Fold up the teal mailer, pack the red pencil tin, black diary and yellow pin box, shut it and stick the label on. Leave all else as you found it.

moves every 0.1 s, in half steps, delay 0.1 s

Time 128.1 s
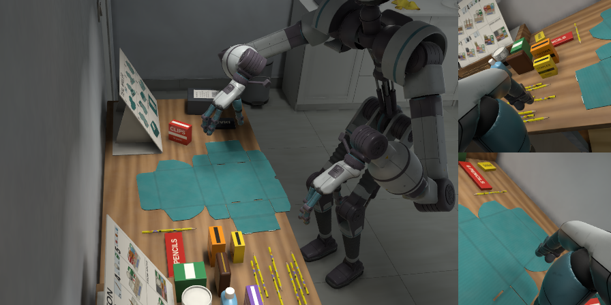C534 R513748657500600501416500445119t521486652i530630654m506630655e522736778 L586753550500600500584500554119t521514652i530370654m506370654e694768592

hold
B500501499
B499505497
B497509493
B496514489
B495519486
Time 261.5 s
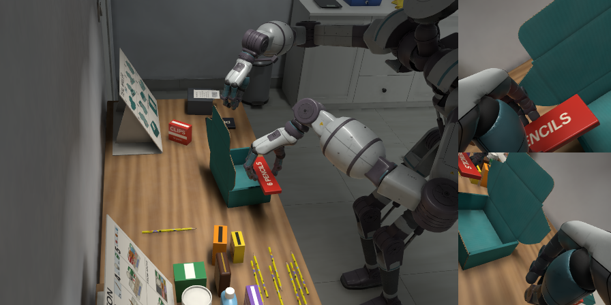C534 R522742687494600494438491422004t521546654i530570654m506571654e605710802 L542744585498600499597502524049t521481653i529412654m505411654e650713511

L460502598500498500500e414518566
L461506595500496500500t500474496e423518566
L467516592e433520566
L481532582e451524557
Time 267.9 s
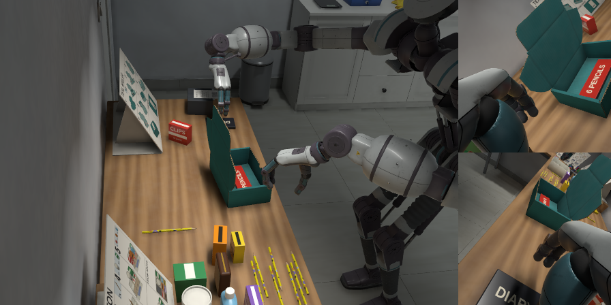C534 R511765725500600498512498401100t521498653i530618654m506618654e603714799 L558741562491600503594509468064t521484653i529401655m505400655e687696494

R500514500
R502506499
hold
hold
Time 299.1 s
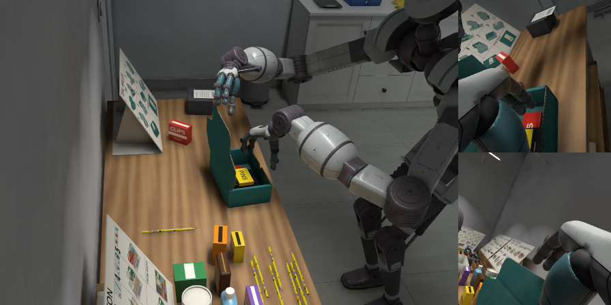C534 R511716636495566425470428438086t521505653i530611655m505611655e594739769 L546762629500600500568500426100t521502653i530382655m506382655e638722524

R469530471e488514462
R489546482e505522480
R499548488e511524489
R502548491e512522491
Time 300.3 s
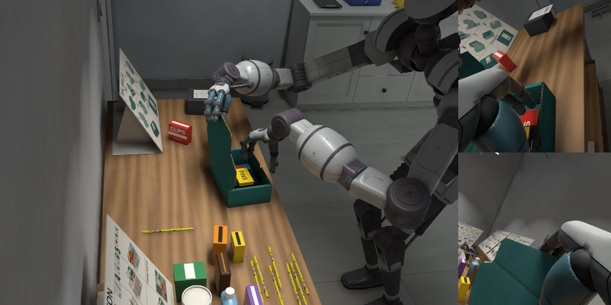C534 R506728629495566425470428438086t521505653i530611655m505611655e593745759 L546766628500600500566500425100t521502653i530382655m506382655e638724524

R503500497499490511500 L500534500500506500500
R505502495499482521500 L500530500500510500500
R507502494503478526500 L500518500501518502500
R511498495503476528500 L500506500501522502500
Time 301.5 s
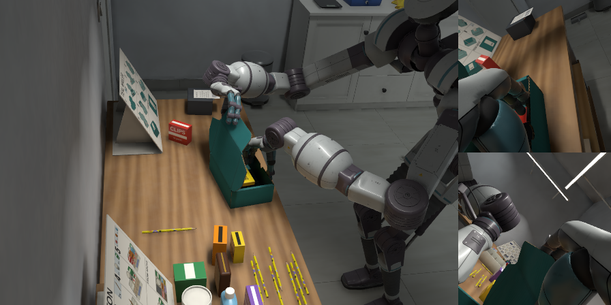C534 R515729629495565424535430437085t527506654i529611654m505611655e589747748 L546773628500600500554500416101t522502653i529381654m506382655e638726525

R509522502504480522500t488500499 Li502501501
R504526501503484518500t487499499 Lt499500501i503501501
R502530499504488514500t487497499i503497501
R500532500503490512500t487496499i504496501 Lt498499501i503502500
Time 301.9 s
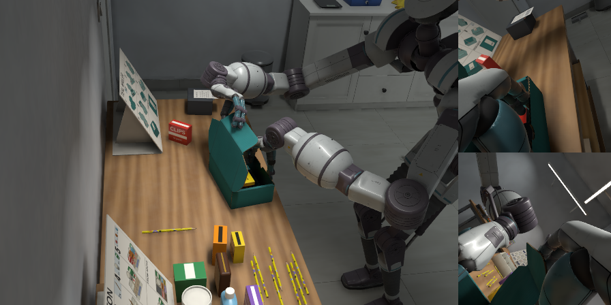C534 R517733630494565424550436441082t524510654i528613654m505611655e588746746 L546773628500600500555500416102t522503653i529380655m506382655e638726525

R499532498503490510500t488494499 Lt499499500i502501500
R499532498502492508500t489493498 Lt499493501i501503501m500502500
R498532499t490492498i503495500 Lt499487501i501507501m500504500
R498532499t492492498 Lt499485501i501510502m500505500
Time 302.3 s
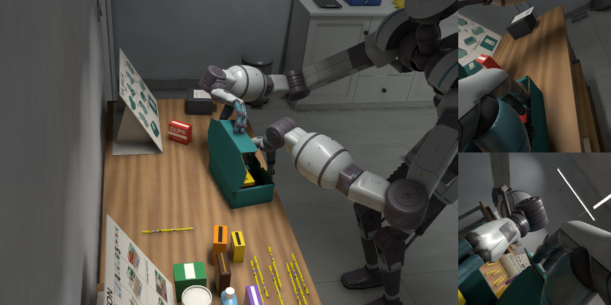C534 R517738630495565425556439443083t518509653i531612655m505611655e588747745 L546773628500600499555500416099t523501654i529381655m506383655e638726525

R496532499t495493499i501495500 Li501509501
R496530499t497494499 Lt498495500m500501500
R498530499502500499500t499495500m501499500 Lt498501500i501503500m500498500
R498530499t501497500i499497501e503504503 Lt498505500i502500500m500497500
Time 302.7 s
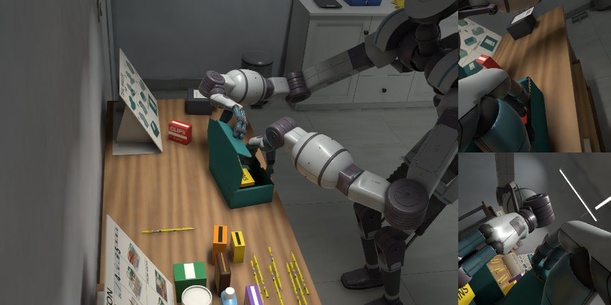C534 R517743630495565424556439444088t515503652i532610654m505613655e589748744 L546773628500600500555500416085t523491655i528386655m506387655e638726525

R498522499t504500501m501496500 Lt498505499i502498500
R498506499t506504501i499500500m501495500 Lt499505499m500498500
R498478499t505504501i499503500m501494500 Lt499504499i501498500
R500454500502502499500i499503499 Lt499504500i501498500
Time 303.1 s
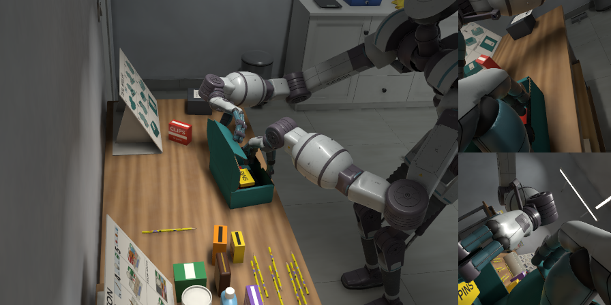C534 R517744630495565424556439444087t520503653i531608655m506613655e589749744 L546773628500600500554500416093t523498654i529385655m506383655e638726525

R498444501501506496500t502502500m500494499 Lt499503500m500499500
R498448501501512487500 L501502502500500500500
R496456501499518480500i499501500e503492520 L501502502500488500500e503496497
R496462499497522474500m499501500 L500500500500478500500t499497500i501501500m500501500
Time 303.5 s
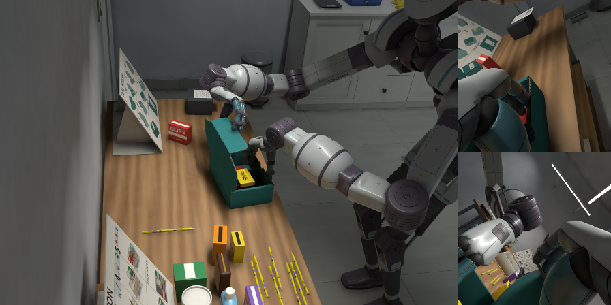C534 R517734630495566425549436440083t521505653i530611654m506608654e588747746 L546774628500600500556500417097t522500654i529384655m506383655e638726525

R496470499497526472500m499503501 L500490500500476500500t499502499i501498499m500499500
R496478499497526472500i500499500m500503501 L502480501500480500500
R492482502497524472500 L500462500500488500500
R492486502498522476500 L500450500500494500500
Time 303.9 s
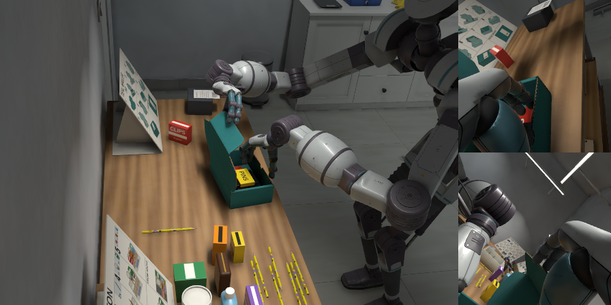C534 R516728629495566425523428435085t521506653i530611654m506610655e590747751 L547770629500600500568500427099t521502653i530382654m506382655e639726524

R496494501498514486500 L498448501
L500456500
L500472500500500500500
hold
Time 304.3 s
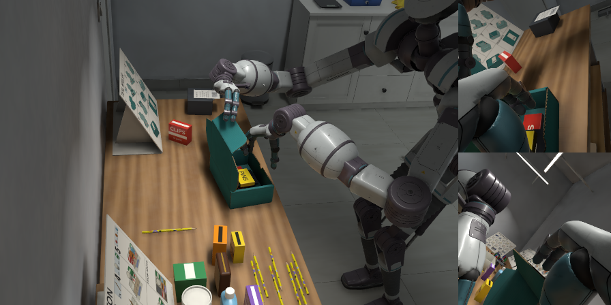C534 R515727630495566425511426434085t521506653i530611654m506610655e592747754 L546760628500600500570500428100t521502653i530382654m506382655e638722523

hold
hold
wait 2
R494492524t500504500i500496500m500497500 L506490476500504500500t500496500i500505500m500503500
R487484553t500507500i500492500m500493500e503488532 L513480449500508500500t500492500i500508500m500507500
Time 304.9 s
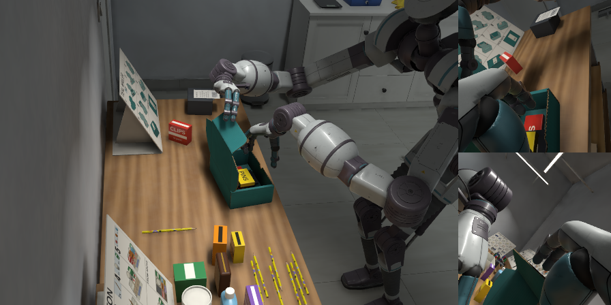C534 R515727630495566425511426434084t521506653i530611654m506610655e592747754 L547760628500600500569500428100t521502653i530382654m506382655e638722523

R483480575t500510500i500489500m500490500e506482544 L519468424500510500500t500489500i500511500m500510500e545464453
R481482584t500511500i500489500m500489500e509484541 L526464412500514500500t500489500i500511500m500511500
R473488594t500511500i500489500m500489500e510484539 L525458402500516500500t500489500i500511500m500511500
R470500595t500509500i500495500m500495500e507484535 L524462403501520502500t500489500i500511500m500511500
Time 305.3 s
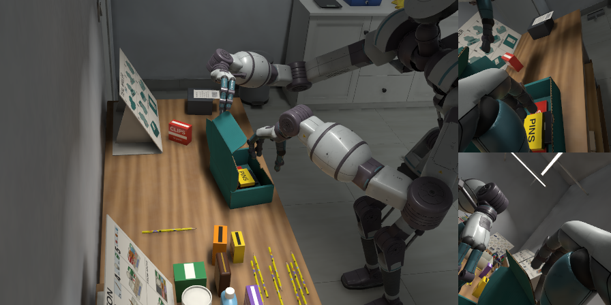C534 R510723650494566425511426434058t522519653i530596654m506597655e594744763 L552752609499600500561500421072t521488653i530397654m506395655e650714512

R472502580502492508500t500502500i500496500m500495500e497482519 L514462411500526506500t500490500i500511500m500511500
R481504559505482519500t500502500e484478502 L505466424499530511500t500491500i500505500m500505500
R488504532507478525500i500498500 L498472440500532515500t500498500i500504500m500505500
R495506512507476527500t500508499i500494499m500497499 L494478454500532516500t500498500
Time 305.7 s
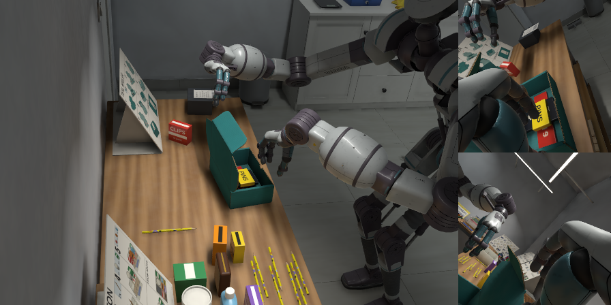C534 R505723663494567426523428434050t522522653i530593654m506592655e593741766 L553745593492600500546504411052t521478653i530406654m506405655e658709506

R499506502508474529500t499500500i501500500m499500500 L491484467499532519500m500502500
R499504502510474528500t500499500i500501500m500501500 L488484472499532519500t501492499i500506499m500503499
R497502503510474528500 L487484475499532519500t500498500i500500501m500501500
R499504504508476529500t500499500 L487484475499532521500t500496500i500502500m500502500
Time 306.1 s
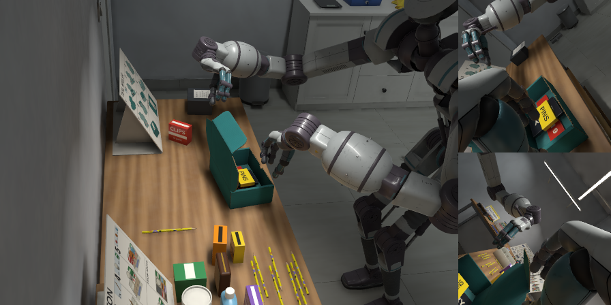C534 R505724664493569428549440438047t521524653i530592654m506592654e588736762 L551741586478598504522509403045t522474653i530410654m506408654e661709505

R499506504508476529500 L487486475499532519500t500503500i500497500m500499500
R499504504510476528500 L487486475499532519500t500502500
R497504505509476527500 L487486475499532521500i500498500
R499504504507474527500 L487488475499532521500
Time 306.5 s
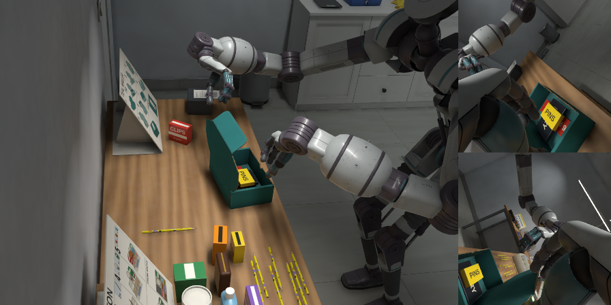C534 R504725665490571430572456446048t521524653i530592654m506592655e583732758 L547737581465593511496510401047t522476653i530408654m506408654e661710505

R499504504508474529500e481472491 L487486475499532519500e490498503
R499502504508476529500 L487486475499532519500
R498504507510476528500 L487486475499530519500
R498506507510476528500 L485486475499530519500
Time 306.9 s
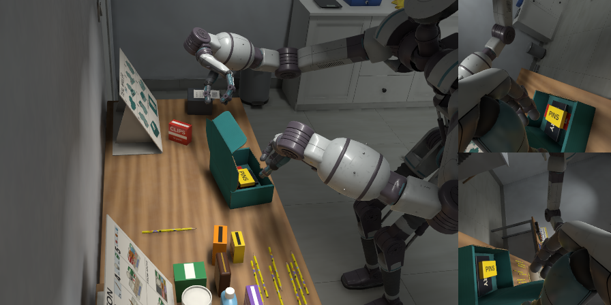C534 R504726667488571431588476459048t521524653i530592654m506592655e579726756 L544734576455587520471507405048t522476653i530408654m506408654e660710506

R497504505507476527500 L484486473499532519500
R499506502507476527500e489470507 L484488473499532519500
R497514497507476527500e489464513 L485486475499532519500
R495520489507478525500e492476502 L483486476499530521500
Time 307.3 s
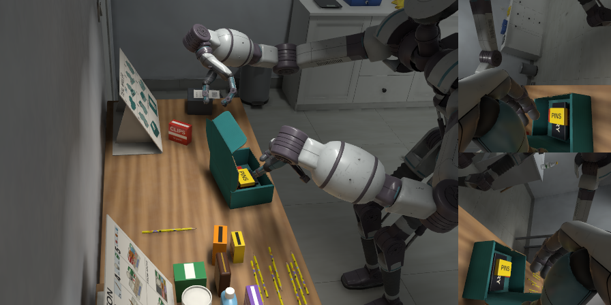C534 R503728667485572432597498476048t521524653i530592654m506592655e577722755 L540731571449580532448501415048t522476653i530408654m506408654e656712508

R493534475504488515500e492496486 L478496481499530519500
R491538465504496507500e494508477 L472510489498528517500
R492528477 L466528505499518511500
R498510492500500500500 L467536517
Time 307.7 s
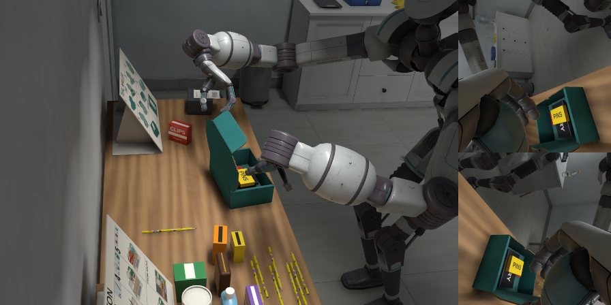C534 R502735662483572433598508484048t521524653i530592654m506592655e575719753 L535731568447572544431493428048t522476653i530408654m506408654e650712511

R501498502 L481522515
L496506507
hold
hold
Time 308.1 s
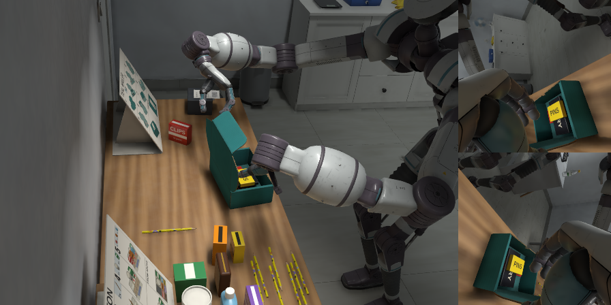C534 R502735662483572433598508484048t521524653i530592654m506592655e575720752 L532735570447572544430492429048t522476653i530408654m506408654e646714514

hold
hold
L498500501
L498500501
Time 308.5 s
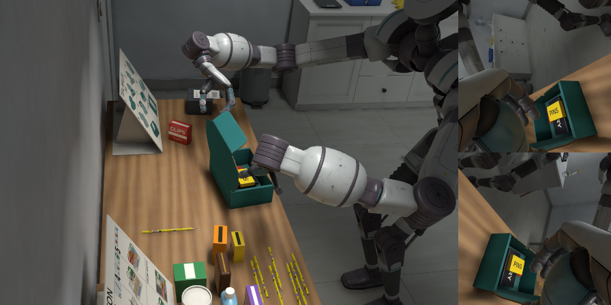C534 R502735662483572433598508484048t521524653i530592654m506592655e575720752 L532735570447572544430492429048t522476653i530408654m506408654e646714514

hold
hold
R496514486t500502500i500499500m500498500 L489514507t500499500i500501500m500501500e493498504
R493528473t500505500i500496500m500495500 L477528516t500495500i500504500m500505500
R491536467 L472536520
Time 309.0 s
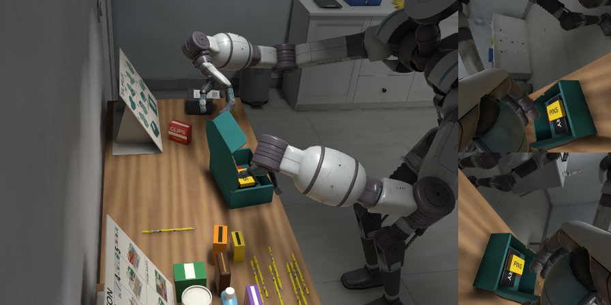C534 R502736661483572433598508484048t521524653i530592654m506592654e574720751 L531736571447572544430492429048t522476653i530408654m506408654e645714514

R489536468t500504500i500496500m500495500 L472538520i500504500m500505500
R492534469t500504500i500496500m500495500 L477534521t500497500i500504500m500505500
R495528472m500495500 L480528520t500497500i500504500m500505500
R497516482t500504500i500496500m500495500 L489516511i500504500m500505500
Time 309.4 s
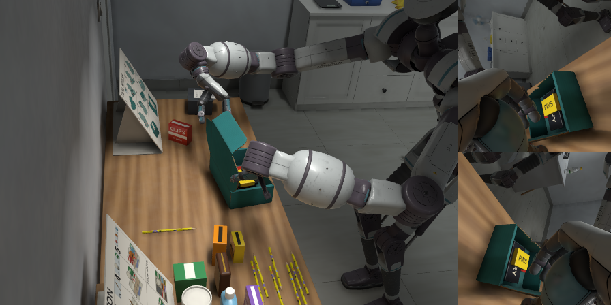C534 R500744654483572433598508484037t522529653i529587654m506586655e574723745 L525744575447572544430492429037t522471653i530413654m506414654e640717519

R498506494t500504500i500496500m500495500 L495506503t500497500i500504500m500505500
Rt500504500m500495500 Lt500497500i500504500m500505500
Rt500504500i500496500m500495500 Lt500497500i500504500m500505500
Rt500504500i500496500m500495500 Lt499496500i500504500m500505500
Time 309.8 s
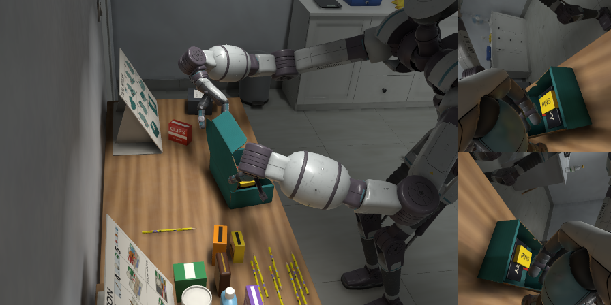C534 R499746652483572433598508484025t522534653i529582654m506579655e573723743 L523746577447572544430492429027t522467653i530419654m506421654e639718520

Rt500504500m500495500 Li500504500m500505500
Rt500504500i500496500m500495500 Lt500496500i500504500m500505500
Rt499504500i500496500m500495500 Lt500496500i500504500m500505500
Rt499504500m500495500 Lt500496500i500504500m500505500
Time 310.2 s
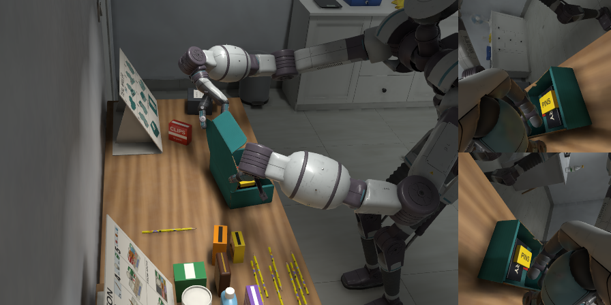C534 R499746652483572433598508484015t522539653i529577654m506572655e573723743 L523746577447572544430492429017t521463653i530424654m506427654e639718520

Rt500505500i500496500m500495500 Lt500496500i500504500m500500499
Rt500500499i500496501m500499500 Lt500496500i500504500m500499499
Ri500496500 Lt500501500i500505500
Rt500499500i500495500 Li500505500m500499501
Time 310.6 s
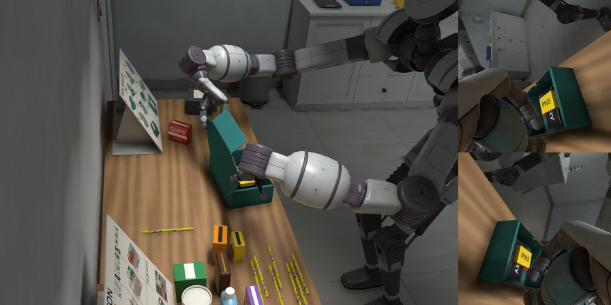C534 R499746652483572433598508484010t521541654i529573655m506570656e573723743 L523746577447572544430492429011t522459653i530428655m506429654e639718520

Ri500494499 Li500505500
Ri500495500 Lt500499500
R502500499500502500500t500503499i500499499m500498499 L502500501t501492499i500503499m500502499
R510502499499512502500t501510497i500496498m500496498 L510502506499490502500t500498500i500501500m500502500
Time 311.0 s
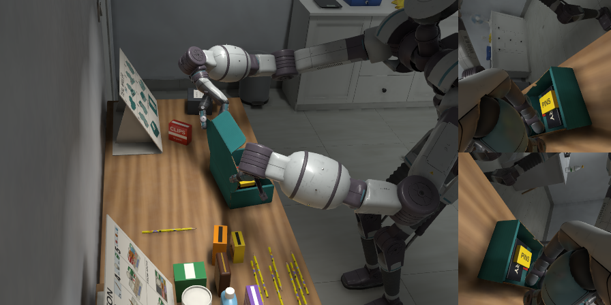C534 R499746652483572433598508484008t521540654i529566655m506570655e574723744 L523746577447572544430492429009t521460653i530434655m506427655e639718520

R521502501497522505500t502516495i500493496m500494497 L517502510498478507500i500502500m500505500
R528502503496528507500t502517495i500492497m500493497 L525502514498472509500t500497500i500501500m500501500
R530502502496530509500t502514496 L525500516499470511500t501489497i500506497m500502498e565506466
R530502502494530510500m500492497 L525502516499470511500t502481494i500509496m500503497
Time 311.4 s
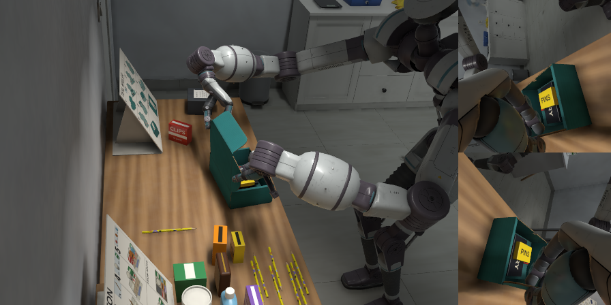C534 R502746652472571435595511471001t521544652i530563652m506569654e579729752 L526746578439571535441489420006t521460653i530436654m506430655e647720516

R527502501494530508500t501513496i500493498e545526560 L523502517501470510500m500505497
R527506501494530508500t501514496 L524504519501470510500i499509497m501506498
R529504499491530506500m501492496 L522502519503470510500
R529504494488530503500 L520504521506470507500i499509496
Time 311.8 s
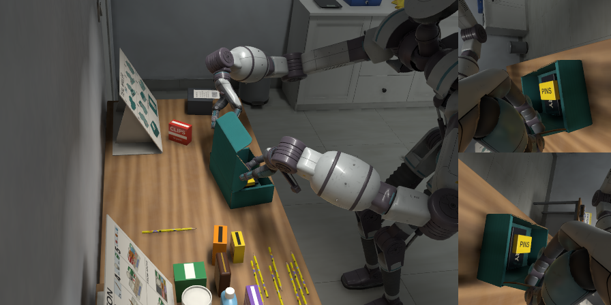C534 R507747652453566442585516450001t521544652i530563653m505569655e588734764 L530747581427566519462484409002t522455652i530437654m506429654e660721510

R527504491487530499500 L514504523510470506500
R525506487487528497500 L513506525510472508500
R525508485487528497500 L513508525510472508500
R523506486487530499500i499493496m500495498 L511506526510470508500
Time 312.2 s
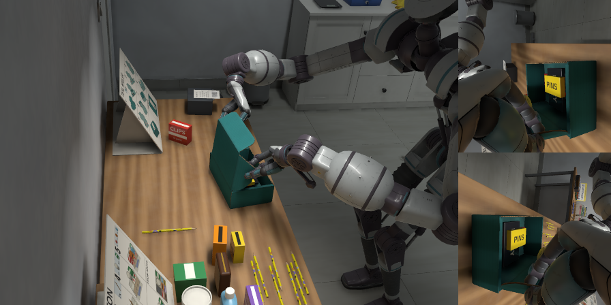C534 R513747651441562449571511431000t522545652i530563653m506566654e596741771 L534748585422562506484488402000t522455652i530437653m506432653e668722507

R519506487488530501500 L509506525510470508500
R517506487490530503500 L504506524508470506500
R513504486490530503500 L501504520506470507500
R510504485490530503500 L501506518504470507500m500501499
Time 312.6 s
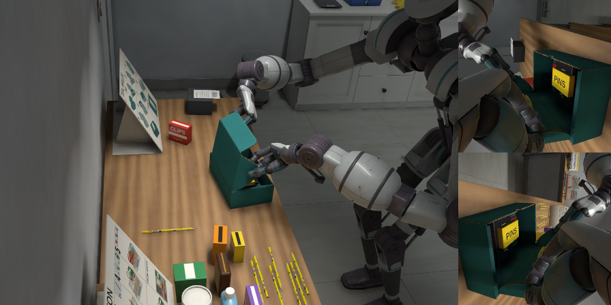C534 R517748648429558461551505414000t521545652i529563653m506566654e605747774 L535748590419558490509496401000t522455652i530437653m506433653e673728509

R510504485492530502500 L499506519504470507500
R510506483492530502500 L499506519504470507500
R510506483491530505500 L499506519504468507500
R511508487491528506500 L500510516503470510500
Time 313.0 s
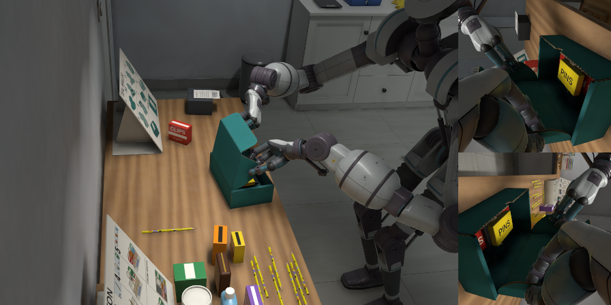C534 R518749646422556472534500406000t521545652i529563653m506566654e609753772 L536749593420555477528500404000t521455652i530437653m506433653e673737514

R512512491492526510500 L504514515500474515500e509570549
R516518498491516519500 L509520512495484520500e531560537
R518526504491504527500 L516528506491496527500
R519530507492498531500 L518532504487500530500
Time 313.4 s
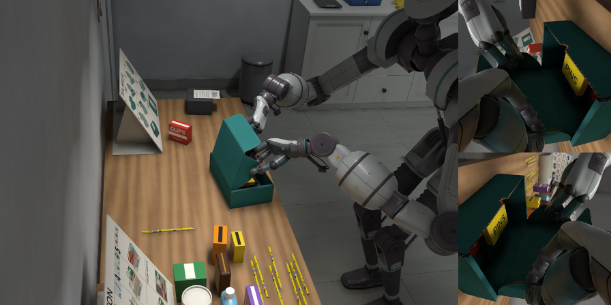C534 R521750644414548482517495402000t521546652i529563653m506566654e618764766 L537750596420548463544505410000t521455652i530437653m506433653e676751523

R517532508492498533500 L518534504487502530500
R513532509494496533500 L515534502485504531500
R513534509496496532500 L515536500485504529500
R510534508496496530500i500491497 L513536501484504527500
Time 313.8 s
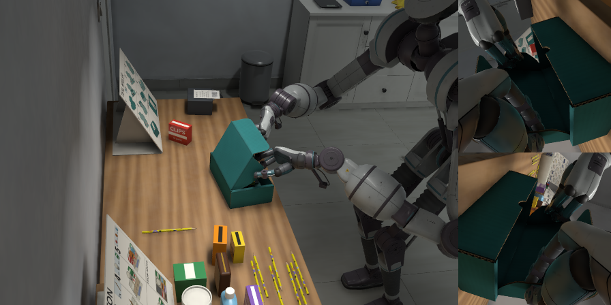C534 R525755646406526478521493402000t521546652i529563653m506566654e632769772 L540755597411526462541507409000t521455652i530437653m506432653e690760529

R508532506495496526500 L510534499486504525500
R503520503496496518500 L506524498492502515500i499511496
hold
hold
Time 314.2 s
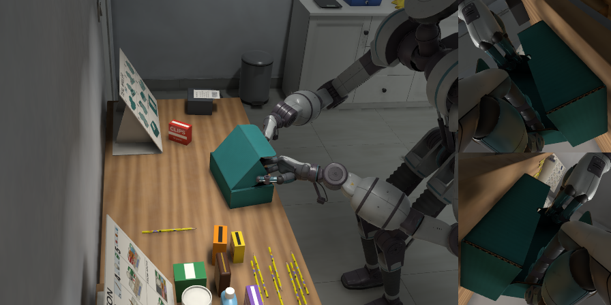C534 R527760647404508474525494403000t521545652i530563653m506566654e639770775 L543759597407508464537506407000t521454652i530436654m506432653e700768536

L499504496498498501500
R500502500
L498504499
Rt501510497i499493497m500497499
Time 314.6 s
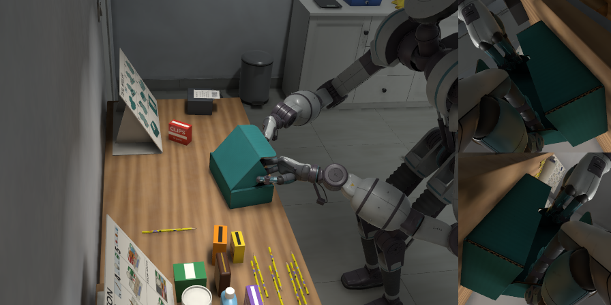C534 R526760647404507474525494403000t521545652i530563653m506566654e639770776 L543760597407507463537506407000t521454652i529436654m506432653e701769537

Rt500503499i500498499m500499499 Lt503486496i500512495m499501500
Rt500499500i500501500m500501500
hold
Rt500499500i500501500m500501500
Ri500501500
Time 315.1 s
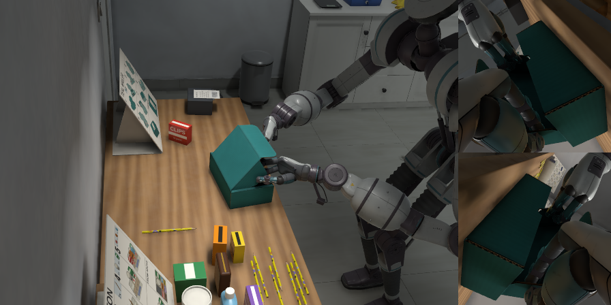C534 R526760647404507474525494403003t521543653i530565653m506568654e639770776 L543760597407507463537506407000t521454652i529436654m505432653e701769537

Rt500497500i500503500m500503500
Rt500493500i500510500m500509500
Rt500490500i500514501m500513500
Rt500488500i500516501m500514500
Rt501488500i500514501m500512500
